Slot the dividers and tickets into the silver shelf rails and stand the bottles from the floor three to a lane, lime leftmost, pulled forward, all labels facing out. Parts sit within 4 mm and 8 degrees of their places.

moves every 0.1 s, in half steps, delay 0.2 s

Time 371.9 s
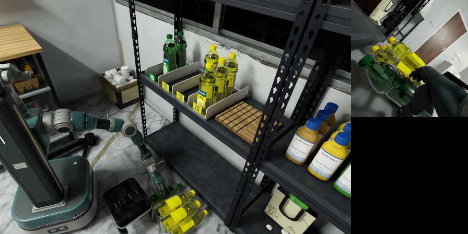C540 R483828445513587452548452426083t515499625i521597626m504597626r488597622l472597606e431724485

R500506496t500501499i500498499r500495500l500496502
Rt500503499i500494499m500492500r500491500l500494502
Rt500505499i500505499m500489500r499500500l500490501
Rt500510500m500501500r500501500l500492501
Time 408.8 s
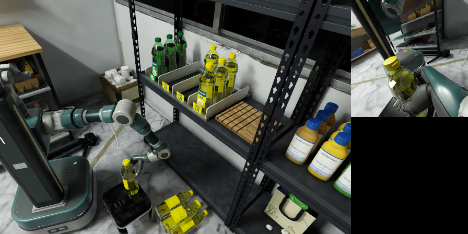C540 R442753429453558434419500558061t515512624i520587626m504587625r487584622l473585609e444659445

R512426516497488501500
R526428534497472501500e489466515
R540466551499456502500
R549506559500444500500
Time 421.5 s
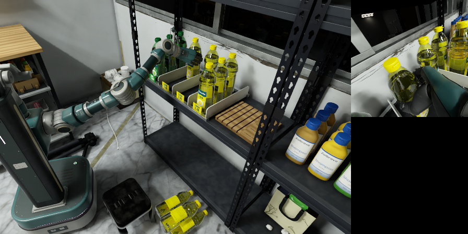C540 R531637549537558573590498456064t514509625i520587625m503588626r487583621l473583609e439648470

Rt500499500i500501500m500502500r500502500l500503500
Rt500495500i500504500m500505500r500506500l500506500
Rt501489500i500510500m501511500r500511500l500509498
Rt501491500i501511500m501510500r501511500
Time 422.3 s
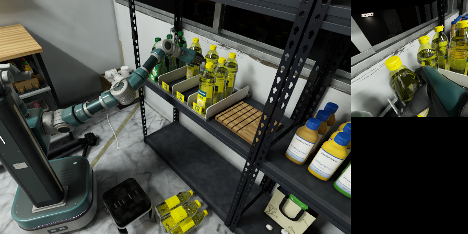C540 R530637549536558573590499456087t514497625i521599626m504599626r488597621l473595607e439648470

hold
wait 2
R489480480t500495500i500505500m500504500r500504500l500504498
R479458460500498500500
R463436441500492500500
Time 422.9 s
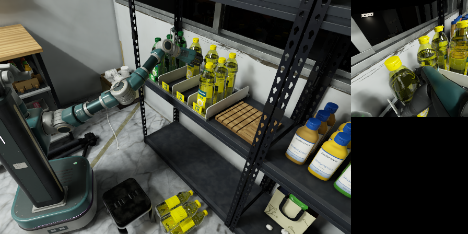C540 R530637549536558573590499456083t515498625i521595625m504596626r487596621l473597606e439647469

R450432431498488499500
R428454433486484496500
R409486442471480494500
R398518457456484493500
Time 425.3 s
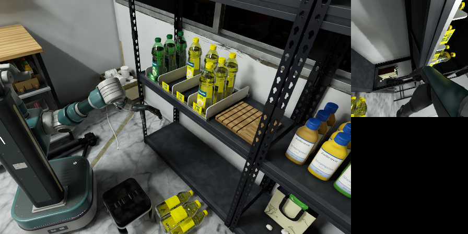C540 R472715484549559436586454523092t515493625i521600625m504600626r487600621l473600605e433635460

R527600435486514492500e538586550
R529596434491516492500
R530594432495518493500
R532592429501522491500
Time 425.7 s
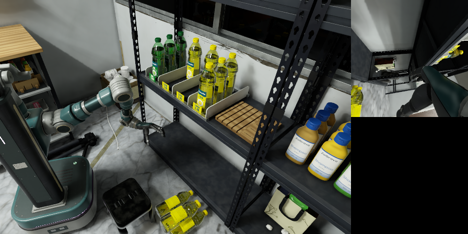C540 R478737470544547424586453520092t515493625i521600625m504600626r487600621l473600605e440651472

R534588425506524490500
R540582424514526487500
R544576421521530487500
R546570418531534486500
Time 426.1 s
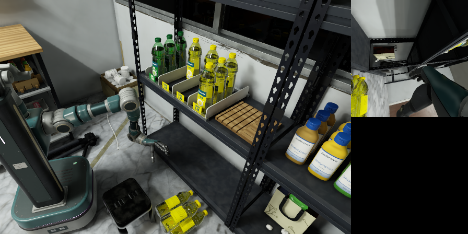C540 R484755455536545418585448508092t515493625i521600625m504600626r487600621l473600605e444665476

R548566414540536484500
R550564414545538482500
R550564414547538483500
R547564416544536484500
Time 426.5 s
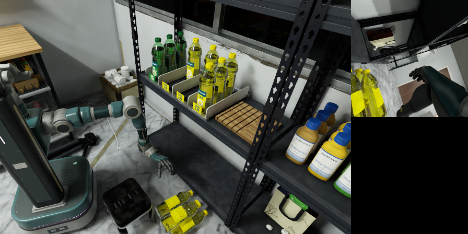C540 R494774435520562424575440470092t515493625i521600625m504600626r487600621l473600605e445680478

R542564420539532485500
R535560432530524488500
R528554444523516493500
R519548456515512495500
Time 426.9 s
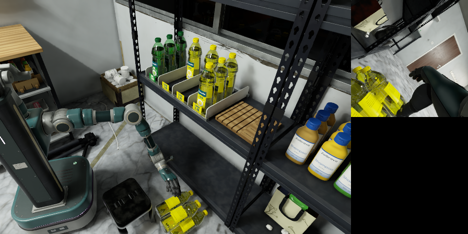C540 R504789417511581442556446436092t515493625i521600625m504600626r487600621l473600605e445694476

R514542464509508496500
R508534475506504497500
R504524481
R502514489
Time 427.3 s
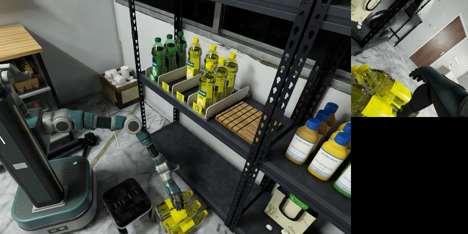C540 R507798409510586449548451427092t515493625i521600625m504600626r487600621l473600605e443704473

R499508495
hold
hold
hold
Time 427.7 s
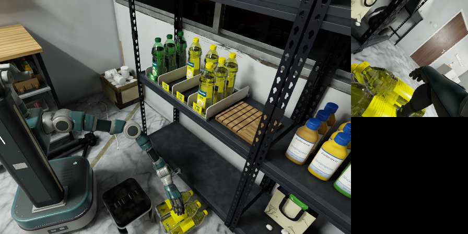C540 R508802406510586450548452426092t515493625i521600625m504600626r487600621l473600605e442710470

hold
R499498502
R501498503
hold
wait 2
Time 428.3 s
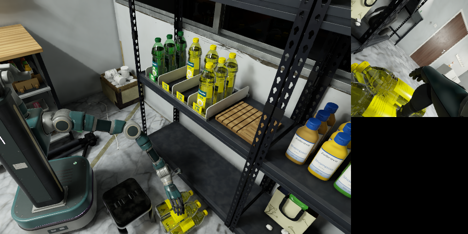C540 R508803406510586450548452426092t515493625i521600625m504600626r487600621l473600605e442710470

R502518489500498500500
R506538478500496500500t500502500i500497500m500498500r500497500l500498501
R507548472500496500500t500504500i500496500m500496500r500496500
R508542475500496500500
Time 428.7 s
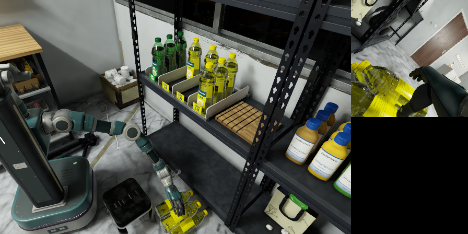C540 R509807404511586451549452427090t515494625i521599626m504599626r487600621l473599605e441715467

R504532481t500503501m500499500
R503518488t500512501i500494501m500497500r500495500l500495502
Rt501504500i500496500m500496500r500495500l500496502
Rt502507499i500491500m500491500r500490500l500492503
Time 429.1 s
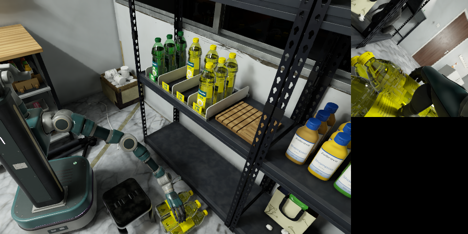C540 R511813400511586451550452428081t513499625i521595626m504596626r487595621l473596607e436725459

Rt502492499i500491499m500489499r500488500l499490501
Ri500490500m500488500r500488500l499489501
R496504500t502506500i500499500m500500499r500499500l499499500
Rt502526499i500496500m500501500r500499500l500503500
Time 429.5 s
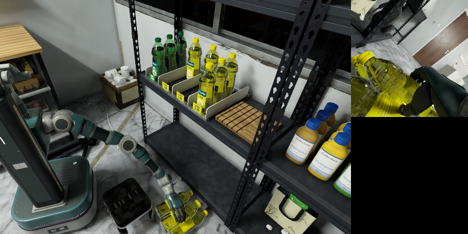C540 R511814399511586451550452428070t514499625i521584625m504585625r487585622l473583609e436725458

Rt503541495i500489499m500497499r500498500
Rt504541494i500482499m500491499r501495500
Rt504540493i499478498m500487499l500499500
R497498498m500487498l500497500
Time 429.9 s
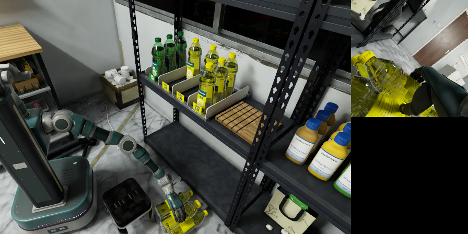C540 R511814400511587451550453428065t513506625i521586625m504588625r487588622l473586609e436726458

R500480500r500493500
R504458505
R516424512t503540492
R523398516e531418553
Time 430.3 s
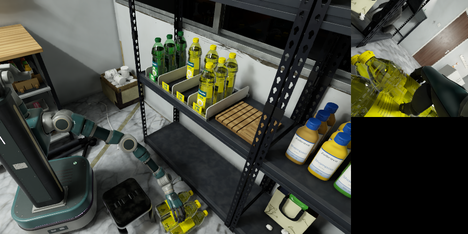C540 R510813399511587451551453428064t515506625i521585626m504585625r487586622l473583609e437725459

R515394518501498491500
R502408517502496485500t500540492r501495500
R492432514504494481500
R485452510505494480500
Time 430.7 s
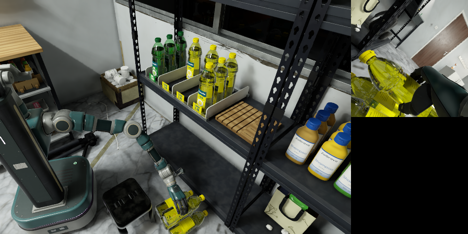C540 R514795403515586452549451428064t516506625i520585626m504585625r487585622l473583609e443708469

R480464507505494480500t499540492
R479464504504494477500
R476464505506492474500
R475464506506490471500
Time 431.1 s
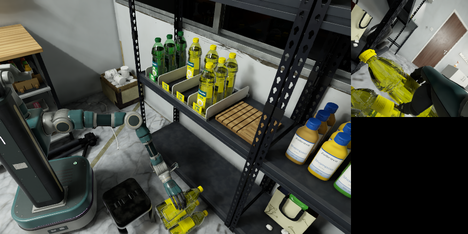C540 R511785405532584456544446428064t515506625i520584626m504585625r487585622l473583609e445694475

R472462509508490467500t499541492i500481498m501490499
R467462509510490464500
R463460508511488458500
R457460507512484451500
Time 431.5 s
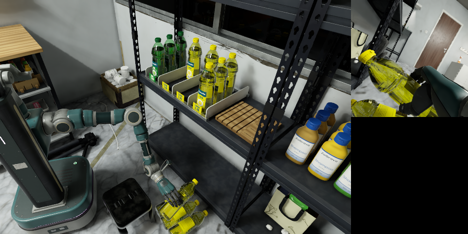C540 R506778406555576464536440428064t513506625i520584626m504585626r487586622l473583609e445689476

R448454509515482446500
R441450510519484444500
R430448512523486444500
R420446514528486444500
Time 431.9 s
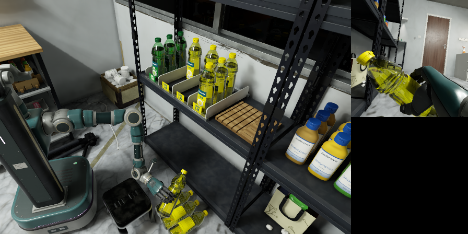C540 R498770409580556477523437426064t511506624i521584626m504585626r487587622l473583609e445691476

R407446517534488450500t505540492r500495499
R397448518539492460500
R389452519545496475500
R387458519548498486500t507541492r501494500l500499500
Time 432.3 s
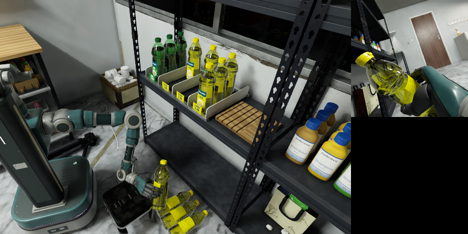C540 R477758414597523496508453412064t510506624i520584626m504586626r487587621l473583609e445694476

R389468519547500495500
R396482516545500498500
R414498512538500499500t508540493l499499500
R431514511528502500500
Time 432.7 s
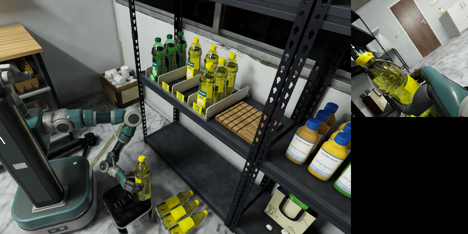C540 R454752418598518504506485401064t510506624i520584626m504586626r487587622l473583609e445692477

R457526507516502500500
R480526502507500500500
R494516499
R496504500501500498500
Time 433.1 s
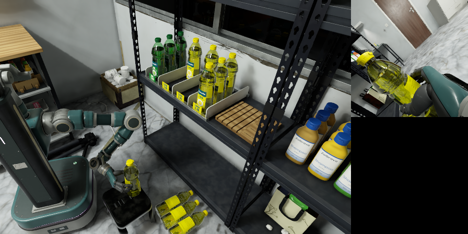C540 R444756420598517505506499400064t511506624i520584626m504586626r487587622l472582609e444698477

R498496499t508540492r500494500
hold
hold
hold
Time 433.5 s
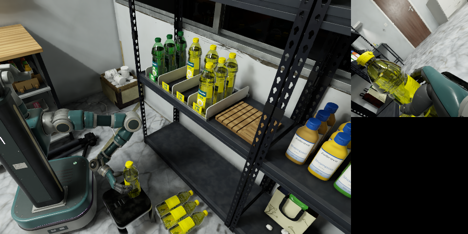C540 R444757420598517506506500400064t512506624i520584626m504586626r487587622l472582609e443700477

R500504504501500498500
R498512508502500497500
R498516508
R498514503e493516505
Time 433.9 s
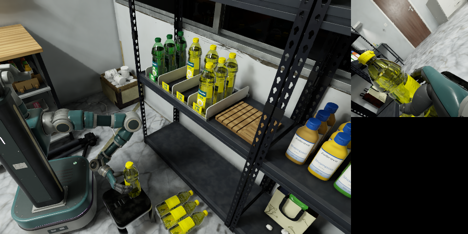C540 R444759421599516506506501400064t513507624i520585626m504586626r487587622l472582609e443702477

R500510500
R498510499t505530496i500485498m500492498r500495500l501500500
Rt502510500i500495500m500497500r500498500l501500500
Rt500499500i500501500m500501500r500501500l500501500
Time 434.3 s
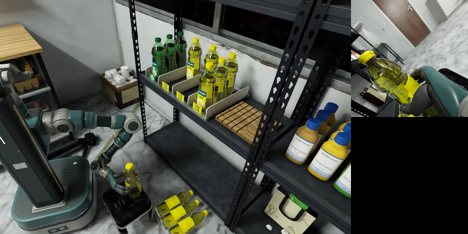C540 R444762421599515506506501400064t513507624i520585626m504586626r487587622l472582609e442704478

Rt501499500r500501500l499501500
Rt502500500i500502500m500502500r500502500l499502500
Rt502500500i500503500m500503500r500503500l500503500
Rt502497500i500506500m500506500r500506500l500507500
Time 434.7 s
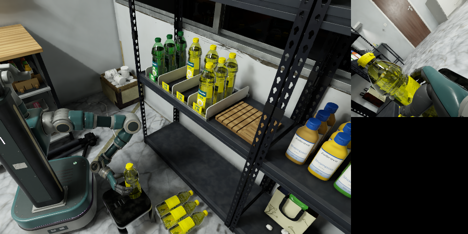C540 R444762421599515506506501400070t512501624i520586626m503587626r486588622l472584609e442705478

Rt503493500i501510500m500509500r501509500l500511497
Rt503494500i501507500m501505500r501506500
Rt502499501i501502500r501502500l500506498
R497500501500502500500t500499501i500503500m500503500r500502500l500505498
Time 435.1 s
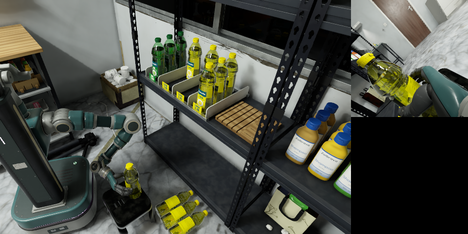C540 R444762421599515506506501400084t514496624i520595626m503595626r487596622l472593608e442705478

R489496503498510499500t500494499i500507499m500509499r500508500l500507497
R479492504498520499500t500492498i500509498m500510499l500507496
R479488508499532497500r500507500l500506497
R485486514498542496500m500503500
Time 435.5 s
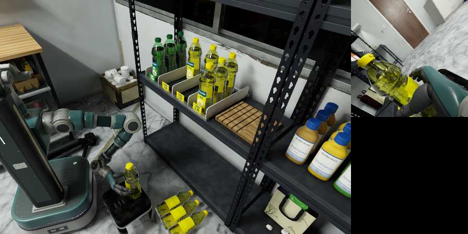C540 R441762421599515498498500400096t515490624i521603625m504603625r487604622l472601604e442703478

R493484519499552497500t500499500i500501500
R499482522501558498500
R506482522502562501500
R511482520502564501500
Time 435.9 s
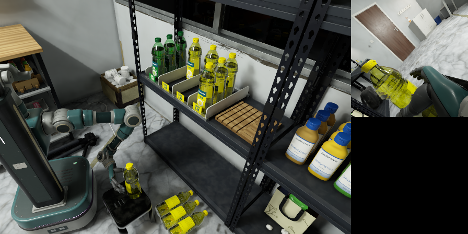C540 R439758424592513462462500408096t515487623i521606624m504606625r487607622l472605602e445688479

R514482520503564502500
R516482516505562503500
R518484513507562504500
R519486511509562505500e500462477
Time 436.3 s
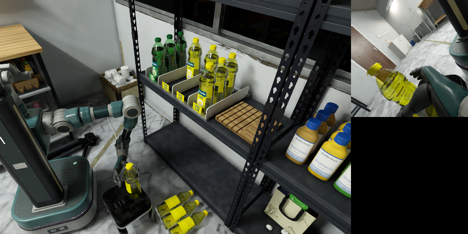C540 R441755426568516428427501431096t515488623i521606624m504606625r487607622l472605602e445675477

R520488509511562504500
R521490508514562504500
R523492504515562502500
R522494501518560501500
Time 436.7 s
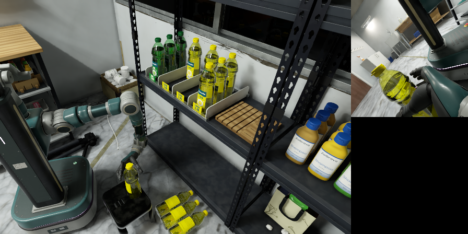C540 R444752428522526406403501477096t515488623i521606624m504606625r487607622l472605602e445665471

R520496498521560500500
R517496494522560499500e505514487
R516496493521556496500
R514496492519550495500
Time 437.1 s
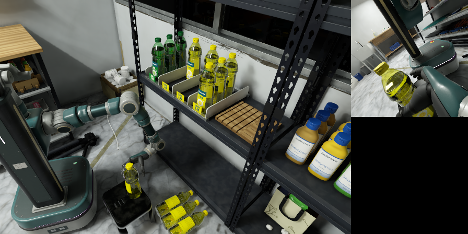C540 R447752427479540411403501523096t515488623i521606624m504606625r487607622l472605602e445665469

R511496493515540495500e502526513
R506498494510528494500e501528522
R500498496506514497500
hold
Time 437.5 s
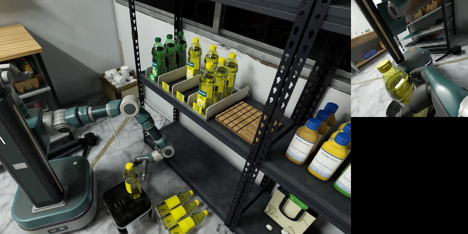C540 R449752426455550426414500552096t515488623i521606624m504606625r487607622l472605602e446669470

hold
R493502491t500503501i500493501m500497500r500497500l500498501
R488504484t500508501i500491501m500491500r500491500l500494503
R487502483t500508501i500492501m500495500r500490500l500493504e499512513
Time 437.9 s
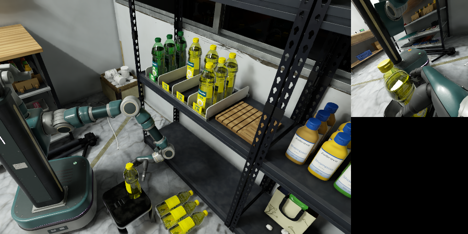C540 R449752425454552428415500553096t515488623i521603625m504606625r487606622l472604602e446669471

R487502486i500494500m500494500r500496499l500494503
Rt500507500i500491500m500491500r500494500l500495503
R497500498t500511500i500488500m500488500r500490500l500492503
Rt500512500i500488500m500488500r500488500l500491503
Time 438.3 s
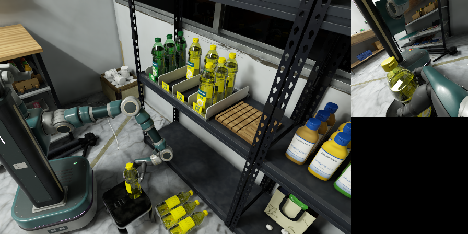C540 R446753423454552427415500553085t515496624i521594625m504598625r487598622l472597606e445670472

Rt500512500i500501500m500488500r500489500l500489501
Rt500503500i500499500m499500500r500495500l500497500
Rt501517500i500491500m500497500
Rt502531496i499482499m500492499r501496500
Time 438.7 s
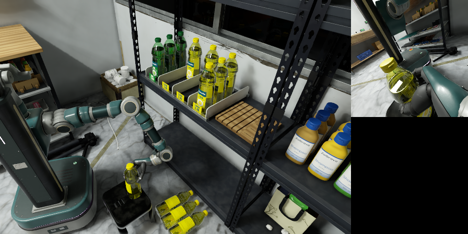C540 R446753423454552428415499553067t515507624i521589625m504588626r487585622l473583610e445670472

Rt502538492i499478498m501488498r501494499
Rt502536492
R497494501t502537491i500475497m500485498r500494499l500497499
R497468501t502537491r500494500e495478504
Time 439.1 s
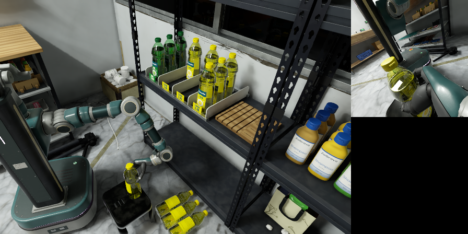C540 R446753422454552427415500553062t515511625i521587625m504588625r487584622l473584610e445670472

R500440504r500494500e492456502
R506420517498490499500t506538491i500478497e485430498
R511422541500478500500
R520452569500462500500
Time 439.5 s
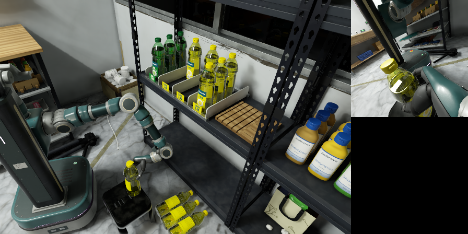C540 R447743424457552426414500550061t512510624i521585625m503586625r487583622l473581609e443661472

R525490591499448502500
R525512596499440502500
R524514590500438500500
R521516587500438500500t506537492i500479498m501488498
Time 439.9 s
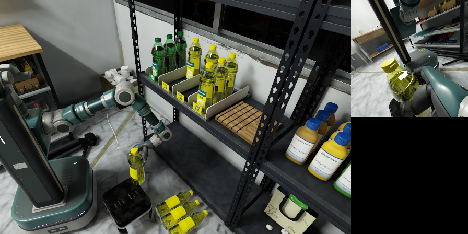C540 R453739441486551415401499516060t513510625i521585625m503586625r487583622l473581609e440652475

R522518582500438500500
R521518579500438500500
R521516575500438500500t506536492i500480497
R519518571500438500500
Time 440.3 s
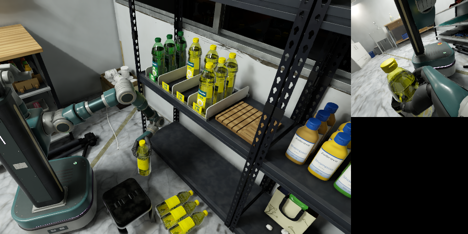C540 R461744459526551418405500470061t514510625i521585626m503586625r487583622l473581609e439654480

R520516569502438501500
R520514569502436501500
R517512570500436500500e509534505
R512508570500438500500
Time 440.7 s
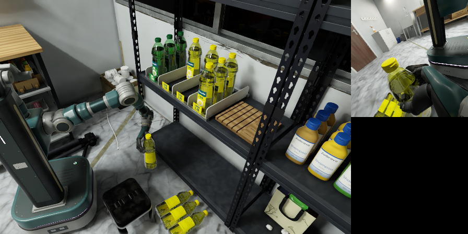C540 R466748473556552436425499434061t514510625i520585625m503586625r487583622l473581609e440658482

R507502571500438500500
R504492572500436500500
R499488573500436500500
R491478576500438500500i500480498
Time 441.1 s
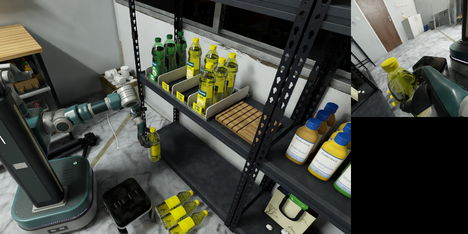C540 R470750492581552473469499405061t514510625i520585625m503586625r487583622l473581609e441663483

R481468579502438501500i500479498
R473454582503438499500
R463442583501438498500
R452434578500442500500
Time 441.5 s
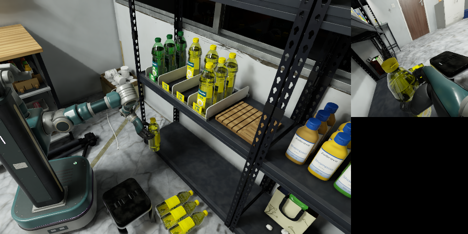C540 R468745509585552508510499400061t514510625i520585625m503586625r487583622l473581609e440661484

R446426573500448500500
R440420567502454501500
R436418562502458501500
R433416556500462500500
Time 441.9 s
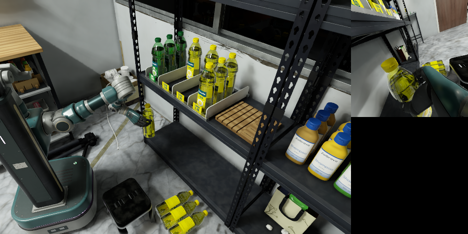C540 R457732527574552542550499413061t514510625i520585625m503586625r487583622l473581609e437651485

R431414550501464498500
R430410545503466499500t505538491
R429410542502470501500
R427410541500472500500t505537492
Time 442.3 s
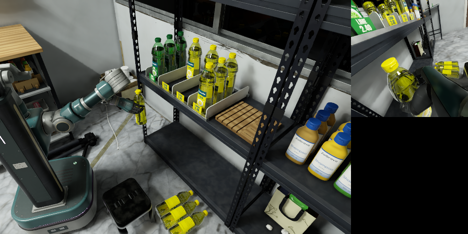C540 R440712542557552563574500433061t514510625i520585625m503586625r487583622l473581609e430637481

R427408538500472500500
R426406535503472499500
R427406534503472499500
R431404531502472501500e490482473
